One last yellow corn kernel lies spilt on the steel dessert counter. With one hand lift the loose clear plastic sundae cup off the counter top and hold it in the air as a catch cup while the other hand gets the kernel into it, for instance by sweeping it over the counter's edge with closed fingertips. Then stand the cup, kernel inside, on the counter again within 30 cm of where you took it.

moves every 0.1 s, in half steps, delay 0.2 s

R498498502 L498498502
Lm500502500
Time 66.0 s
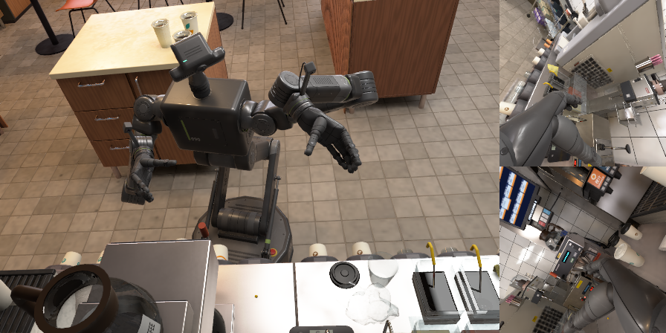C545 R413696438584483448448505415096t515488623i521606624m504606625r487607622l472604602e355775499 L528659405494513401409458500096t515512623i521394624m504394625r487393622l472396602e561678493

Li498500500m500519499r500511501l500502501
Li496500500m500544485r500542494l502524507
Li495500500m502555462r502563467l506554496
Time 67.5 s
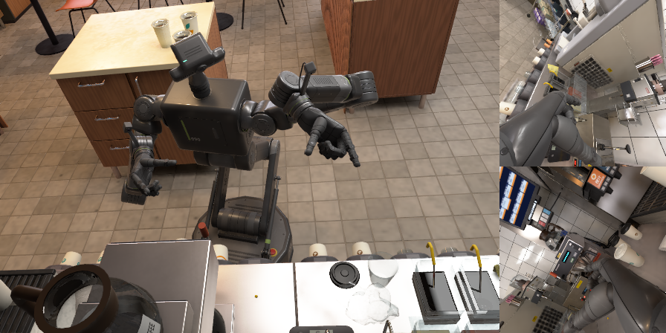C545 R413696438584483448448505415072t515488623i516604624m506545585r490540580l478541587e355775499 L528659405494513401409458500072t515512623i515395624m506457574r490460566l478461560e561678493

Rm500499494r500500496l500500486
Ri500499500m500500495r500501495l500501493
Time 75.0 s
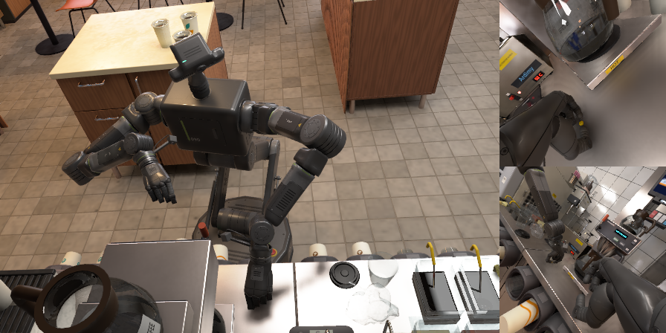C545 R414729441524587456542450424011t517528607i518566608m506543575r490540566l479539559e320733494 L472773382500600500521500598004t517467606i518439607m506457574r490460566l478461560e528681449

Lt500498500i500505500
Lt500497500
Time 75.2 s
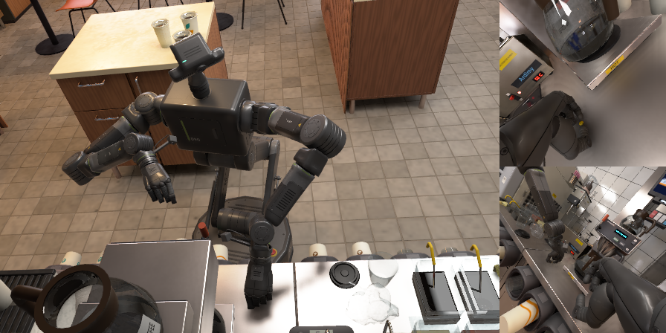C545 R413729441524587456542450424011t517528607i518566608m506543575r490540566l479539559e320733494 L472773382500600500521500598002t517466606i518441608m506457574r490460566l478461560e528681449

Lt500497500i500504501
Lt500497500i500504501
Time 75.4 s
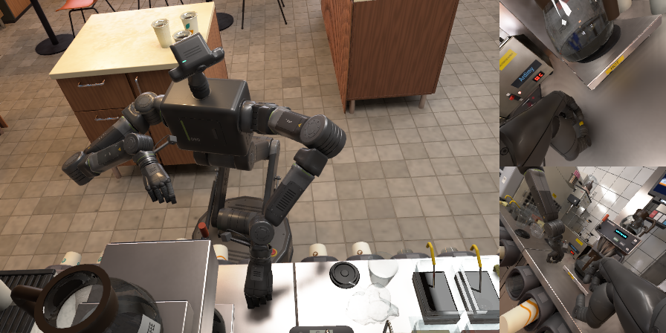C545 R413729441524587456542450424011t517528607i518566608m506543575r490540566l479539559e320733494 L472773382500600500521500598000t517465606i519443607m506457574r490460566l478461560e528681449

Lt500500499i500501499
L502502504t501498498i501502498m500500497r500500497l501500498
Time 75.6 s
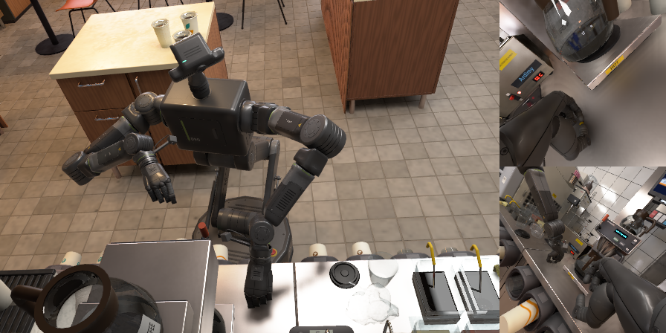C545 R413729441524587456542450424011t517528607i518566608m506543575r490540566l479539559e320733494 L472773382500600500521500598000t517464606i519444608m506457574r490460566l478461560e528681449

hold
Lt501497499i501503500m500500497r500500497l501500497
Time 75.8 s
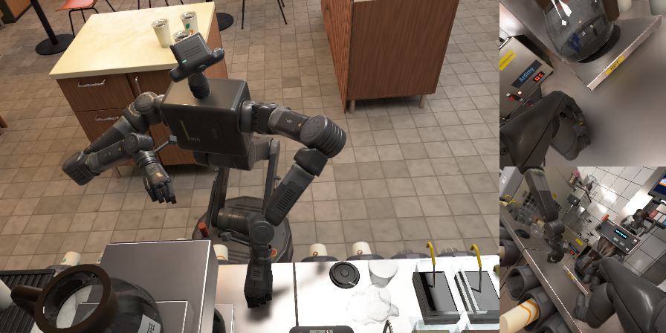C545 R413729441524587456542450424011t517528607i518566608m506543575r490540566l479539559e320733494 L472773382500600500521500598000t517464606i519444607m506457574r490460566l478461559e528681449

Lm500500497r500500497
Li500503499m500500497r500500497l500500497
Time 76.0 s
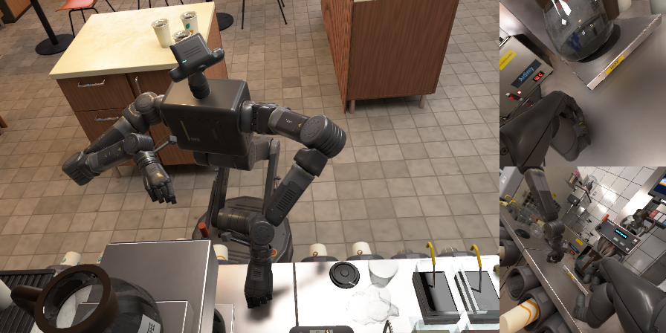C545 R413729441524587456542450424011t517528607i518566608m506543575r490540566l479539559e320733494 L472773382500600500521500598000t518464605i519444607m506457571r490460564l479461558e528681449

Li500503499m500500497r500500497
L500500504t500497499m500500497r500500497l500499498
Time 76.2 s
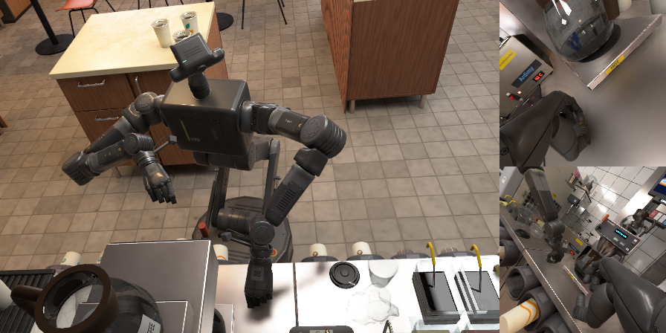C545 R414729441524587456542450424011t517528607i518566608m506543575r490540566l479539559e320733494 L472773382500600500521500598000t518464606i520445607m506457570r490460562l479461556e528681449

L500496504
L500492504m500499498r500499498l500499498
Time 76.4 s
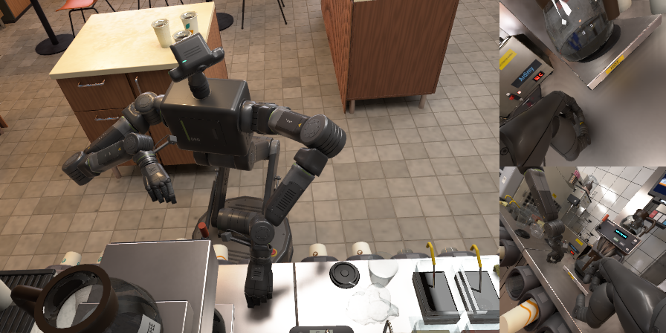C545 R413729441524587456542450424011t517528607i518566608m506543575r490540566l479539559e320733494 L472773382500600500521500598000t518464606i519445607m506457568r490460560l479461555e528681449

L500486502
L498480502
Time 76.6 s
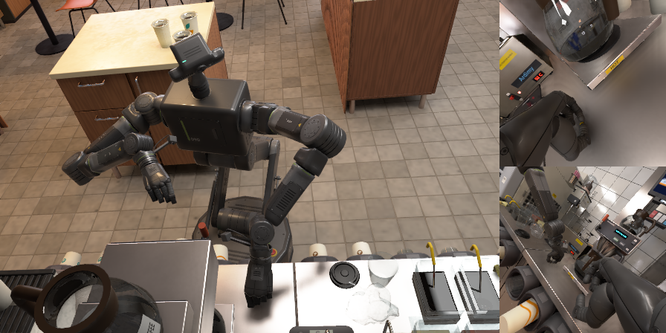C545 R414729441524587456542450424011t517528607i518566608m506543575r490540566l479539559e320733494 L472772382500600500521500598000t518464606i519445608m506456566r490460559l479460553e528681449

L498474502i500504498m500500499r499498499l500499499
L498468502
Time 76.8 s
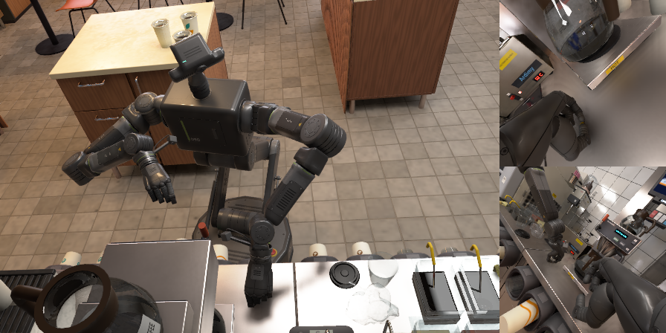C545 R414729441524587456542450424011t517528607i518566608m506543575r490540566l479539559e320733494 L472771382500600500521500598000t518464606i519445608m506456565r490459558l478460552e528680450

L498466506500494500500
L494468510500488500500e500488506
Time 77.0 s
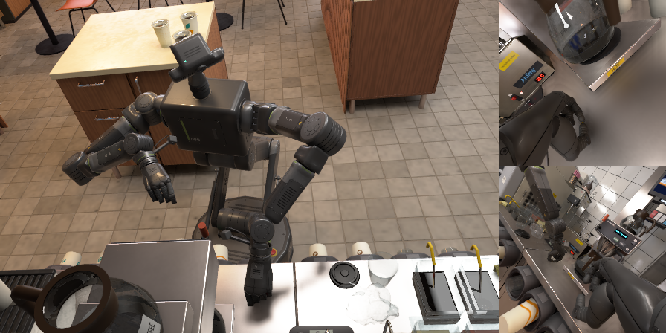C545 R414729441524587456542450424011t517528607i518566608m506543575r490540566l479539559e320733494 L472768382500600500521500598000t518464606i519445608m506456565r490458557l478459552e529679450

L488472516500480500500e496492502
L485476522500472500500e494496498
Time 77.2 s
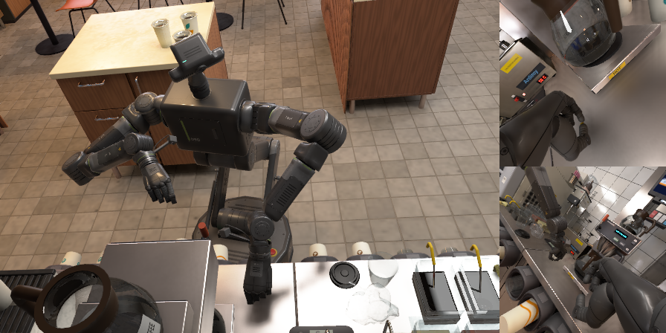C545 R414729441524587456542450424011t517528607i518566608m506543575r490540566l479539559e320733494 L472766383500600500517500598000t517464606i519445608m506456565r490458557l478459552e529677451

L479484531500466498500e488500492
L475488535500462498500e480498488
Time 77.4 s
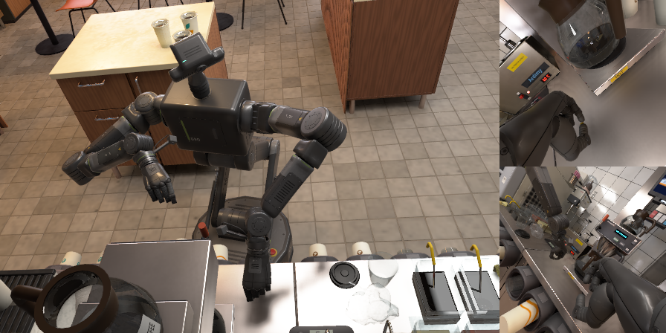C545 R414729441524587456542450424011t517528607i518566608m506543575r490540566l479539559e320733494 L471764384500600500512500599000t517464606i519445608m506456565r490458557l478459552e528677451

L473496541500460500500e474504483
L473500541500458500500e472506481
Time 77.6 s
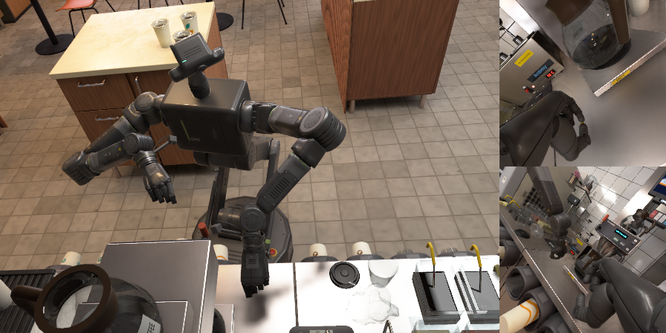C545 R414729441524587456542450424011t517528607i518566608m506543575r490540566l479539559e320733494 L469762387500600500500500600000t517464606i519445608m506456565r490458557l478459552e527677450

L473508539500460500500e465510477
Re496494500 L475518535500460500500e461518471
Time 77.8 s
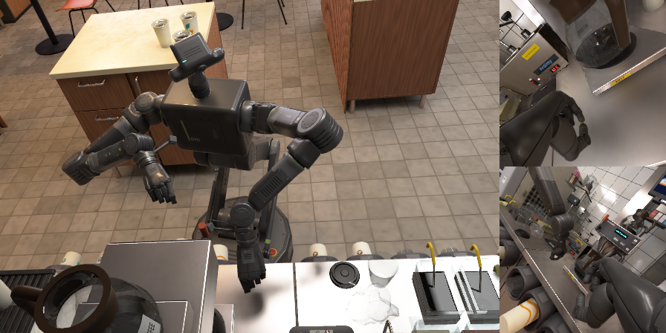C545 R413729441524587456542450424011t517528607i518566608m506543575r490540566l479539559e320733494 L467762390500600500487500599000t518464606i519445608m506456565r490458557l478459552e525677449

L481524526500464500500e463526471
L486526520500466500500e467528473
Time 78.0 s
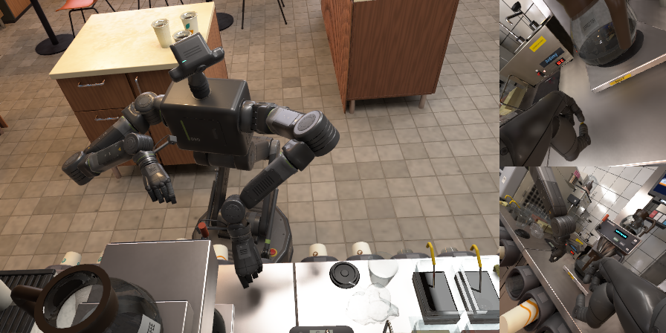C545 R414729441524587456542450424011t517528607i518566608m506543575r490540566l479539559e320733494 L464764394500600500471500596000t518464606i519445608m506456565r490458557l478459552e521678446

L492526514500474500500
L496526510500480500500
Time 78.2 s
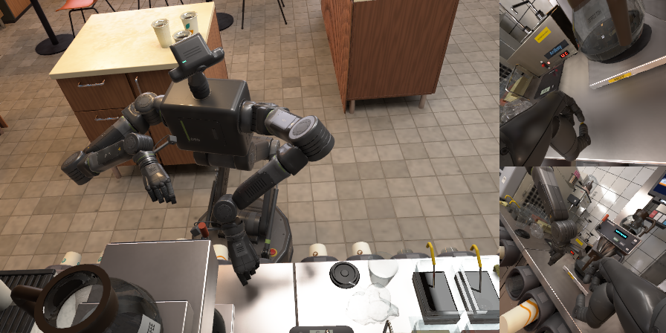C545 R413729441524586456542450424011t517528607i518566608m506543575r490540566l479539559e320732494 L462766396500600500463500593000t517464606i519445608m506456565r490458557l478459552e518681444

L498524504500488500500
L498522504
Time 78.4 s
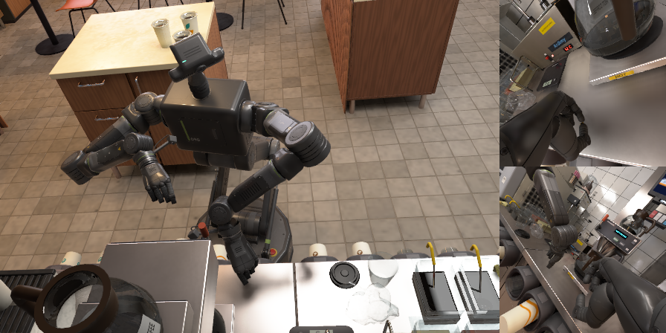C545 R413729441524587456542450424011t517528607i518566608m506543575r490540566l479539559e320732494 L462769397500600500455500589000t518464606i519445608m506456565r490458557l478459552e516682442

hold
L500504502
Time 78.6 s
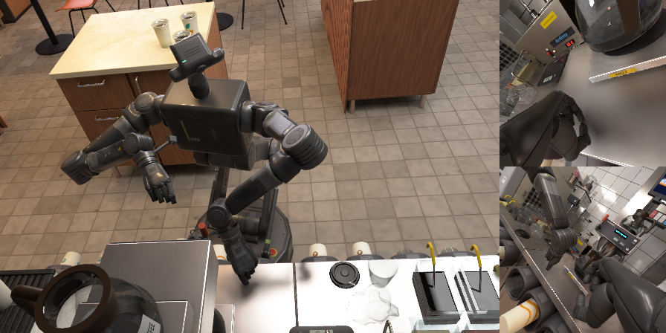C545 R413729441524587456542450424011t517528607i518566608m506543575r490540566l479539559e320732494 L462772397500600500451500587000t518464606i519445608m506456565r490458557l478459552e514684441

hold
hold
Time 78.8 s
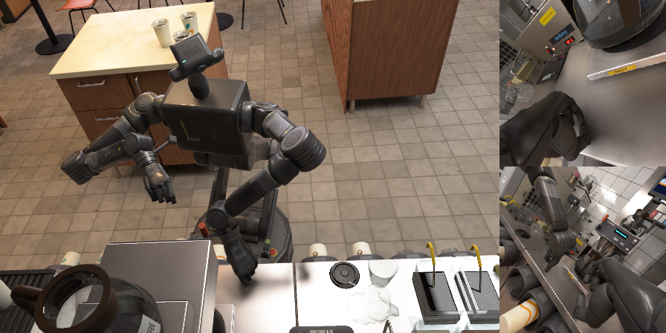C545 R413729441524587456542450424011t517528607i518566608m506543575r490540566l479539559e320732494 L461772397500600500451500587000t518464606i519445608m506456565r490458557l478459552e514684441

hold
hold
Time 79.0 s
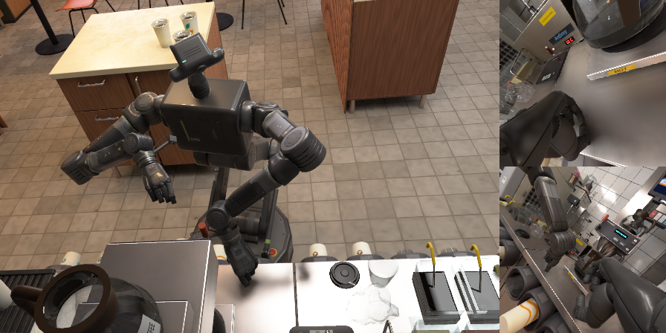C545 R413729441524587456542450424011t517528607i518566608m506543575r490540566l479539559e320732494 L462772397500600500451500587000t518464606i519445608m506456565r490458557l478459552e514684441

hold
hold
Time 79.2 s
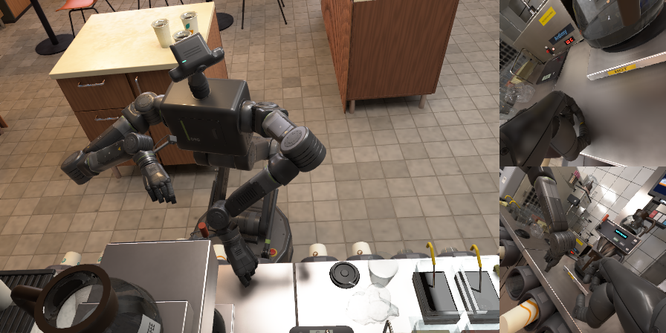C545 R413729441524587456542450424011t517528607i518566608m506543575r490540566l479539559e320732494 L462772397500600500452500587000t518464606i519445608m506456565r490458557l478459552e514684441

Lt500498499i500502499
Lt499500500i500501500
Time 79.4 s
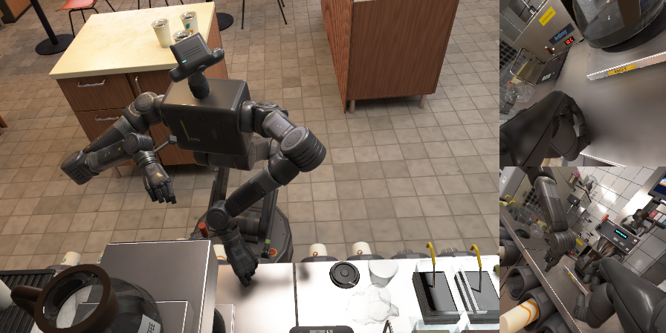C545 R413729441524587456542450424011t517528607i518566608m506543575r490540566l479539559e320732494 L462772397500600500452500587000t518464606i519445608m506456565r490458557l478459552e514684441

L500496500t500501500i500499500
L500492502t500502500i500498500
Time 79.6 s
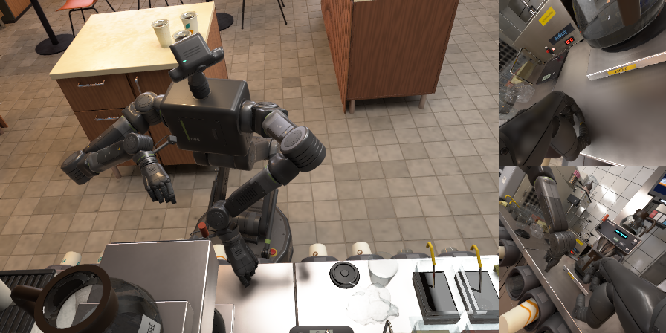C545 R413729441524587456542450424011t517528607i518566608m506543575r490540566l479539559e320732494 L462772397500600500452500587000t517464606i519445608m506456565r490458557l478459552e514684441

L500478502t501503500i500497500
L500464502t500503500i499497500
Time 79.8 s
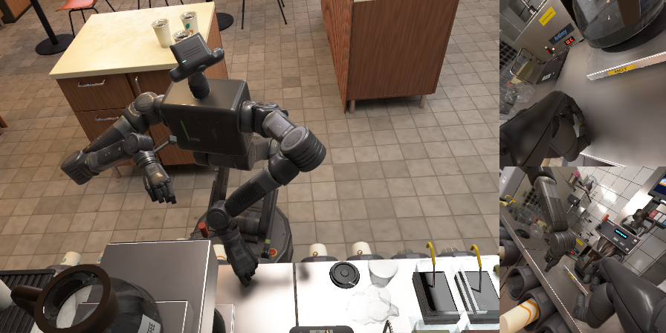C545 R413729441524587456542450424011t517528607i518566608m506543575r490540566l479539559e320732494 L462772397500600500452500587001t517466606i519444608m506456565r490458557l478459552e514684441

L500444502t500508502i499490500m500501504r500500502l500501502
L502430502498496500500t499512501i498486500m500500506r500500504l500500503
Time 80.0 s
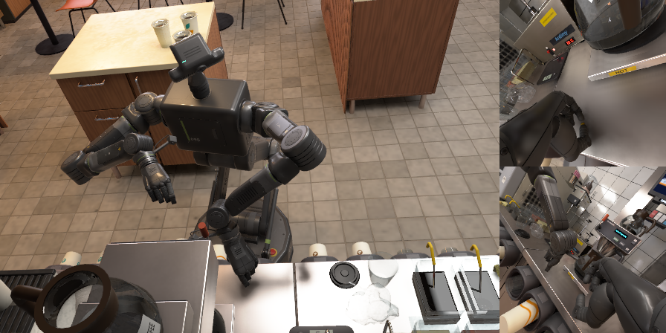C545 R413729441524587456542450424011t517528607i518566608m506543575r490540566l479539559e320732494 L462769397500600500452500587003t518467606i518442608m506456565r490458557l478459552e515682442

L506408504492486504500t498515502i498483500m500500506l500501503e517466524
R502498500 L516398506488474506500t497516508i498483507m500500505r500500504l501502504e529474525
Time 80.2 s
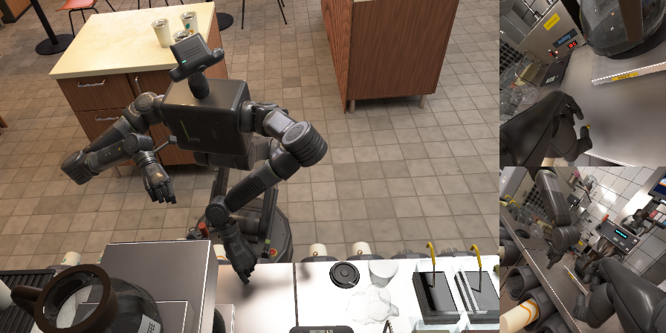C545 R413729441524587456542450424011t517528607i518566608m506543575r490540566l479539559e320732494 L462763397500600499451500587013t517473608i517434608m506457568r490458559l478459554e516679444

R510502494502500502500 L538394507484468508500t498515513i498483515m500500504r501503504e551486531
R520508484504500504500 L560404507484466508500t500517514i499486515r500502504l501501504e559490537
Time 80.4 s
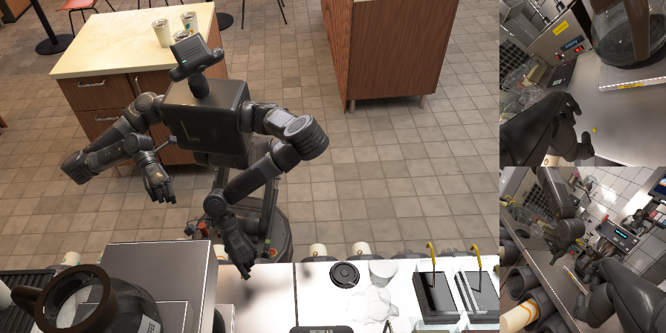C545 R413729441525586456542450424011t517528607i518566608m506543575r490540566l479539559e320732494 L463754397498600496445503583028t516483610i516423610m506456571r490458561l478460556e518676446

R531512473508500506500 L586426508482466508500t503513509i500492509r500501503l500500502e571496544
R541516463510500506500 L602448508482464508500t502507504i501495503
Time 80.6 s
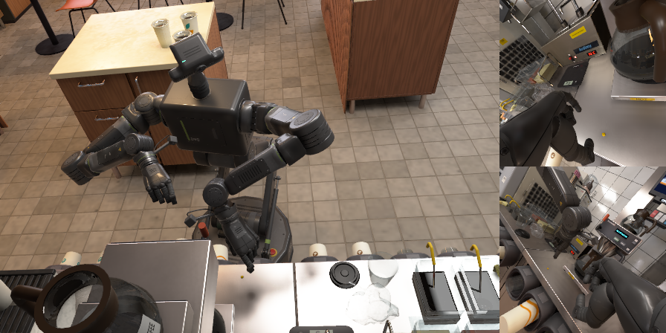C545 R415730440524587457542451424011t517528607i518566608m506543575r490540566l479539559e322732492 L468744398496599490436505576045t515494621i515411622m506456574r490460564l479461558e524675450

R551520455512500508500 L616470509482464508500t500502501i500497501l500500501
R559524447514500508500 L618484511484464508500
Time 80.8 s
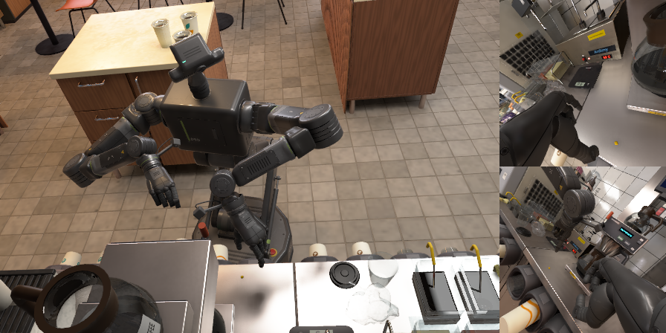C545 R418732436522589460543455422011t517528607i518566608m506543575r490540566l479539559e326732488 L477739398494598483427507568054t517501624i515408625m506456574r490460566l478461559e531675454

R565528440516500510500 L620492511484464506500t499500500
R569530436518500510500 L620494511482464506500t499500500
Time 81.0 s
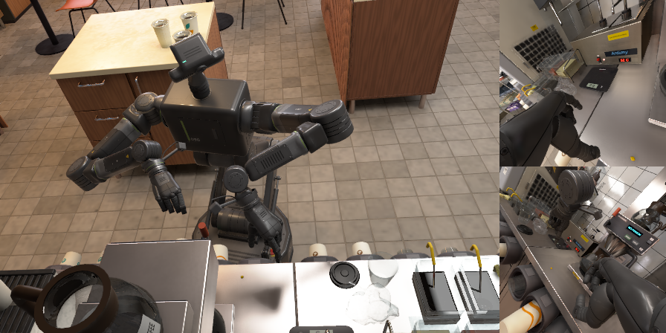C545 R424734431520591465544459420011t517528607i518566608m506543575r490540566l479539559e332731482 L488737398493597477420508559054t516501625i515406625m506456574r490460566l478461560e539677460

R569530436516500510500 L618494509482466506500
R569530436516500510500 L618494511482466508500
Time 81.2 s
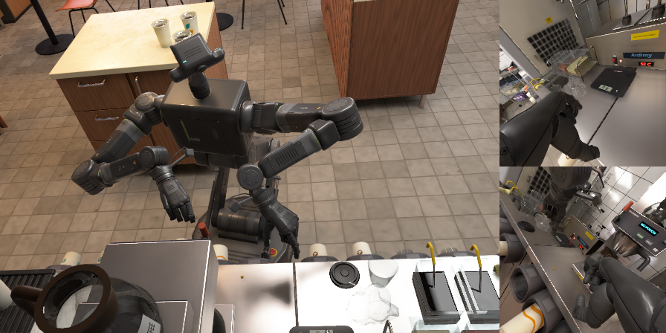C545 R432738424516595472546468417011t517528607i518566608m506543575r490540566l479539559e339730477 L503737399494595470412509546055t515501625i515406625m506456574r490460566l478461560e547681465

R569530436516500510500 L618494511482464508500
R569530436518500510500e591478462 L616494511482464508500
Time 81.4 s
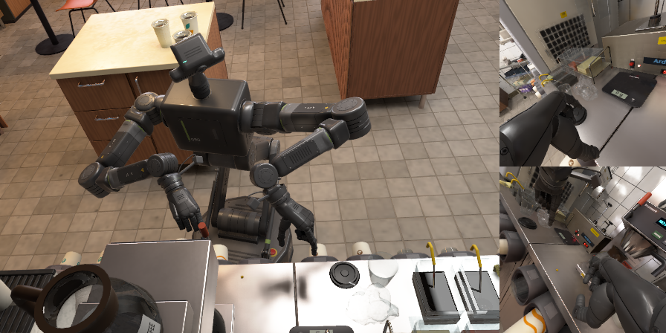C545 R437741419514596476547472416011t517528607i518566608m506543575r490540566l479539559e347729472 L511736399495594465408509538055t515501625i515406625m506456574r490460566l478461560e554686471

R569532434516500510500e595476466 L616494509482464506500
R569534436516500510500e595464470 L616494509482464506500
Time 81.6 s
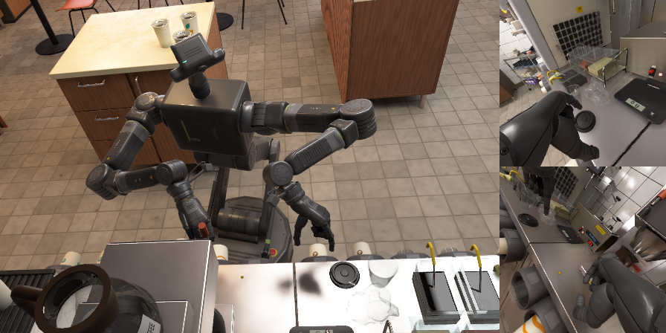C545 R443744413510598482548479415011t517528607i518566608m506543575r490540566l479539559e356728468 L522736400496591460404508527055t515501625i515406625m506456574r490460566l478461560e560693477

R565538440516500510500e589456476 L616496509484466506500
R557538447514500508500e586446482 L612496509484466508500
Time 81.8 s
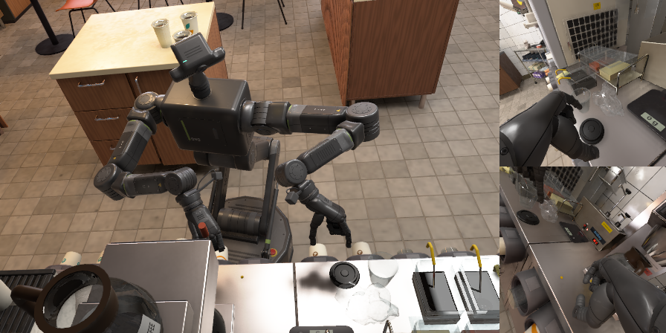C545 R450748407507599488548486414011t517528607i518566608m506543575r490540566l479539559e364725465 L534736400499589454401507515055t515501625i515406625m506456574r490460566l478461560e564701482

R543538457512500506500e574456488 L602500506484468506500
R533538467510502506500e566468494 L588504504484472506500
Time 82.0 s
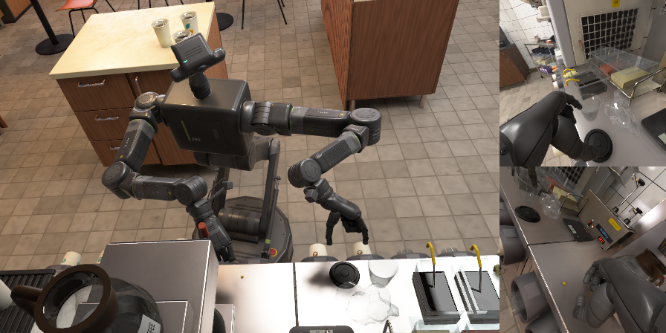C545 R457753401503600495549494413011t517528607i518566608m506543575r490540566l479539559e373720463 L547736401502586449400503501055t515501625i515406625m506456574r490460566l478461560e566710486

R520536480508502504500e548480497 L566512498488478504500e504534520
R510530488504500502500e532484499 L546514495492484502500e504516512
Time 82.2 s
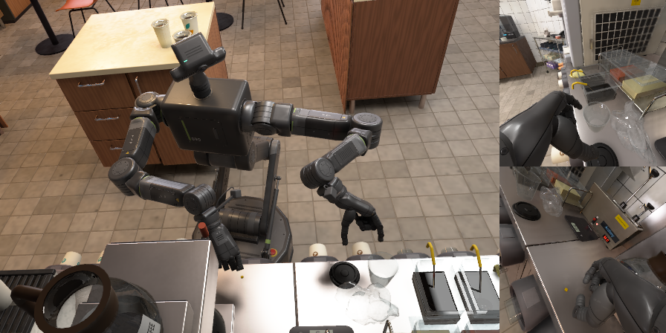C545 R459755399501600498549497413011t517528607i518566608m506543575r490540566l479539559e379716463 L554736401505584446400502494055t515501625i515406625m506456574r490460566l478461560e567716489

R502516496502500500500e516490500 L524510495496490500500
hold
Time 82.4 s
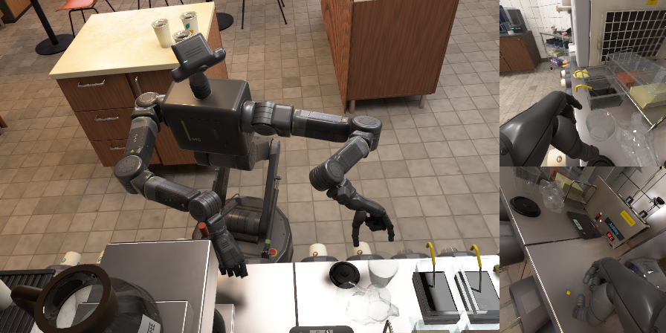C545 R461759397500600500549500413011t517528607i518566608m506543575r490540566l479539559e382715463 L559738400507583444401500488055t515501625i515406625m506456574r490460566l478461560e567718490

R500498504500500500500
hold
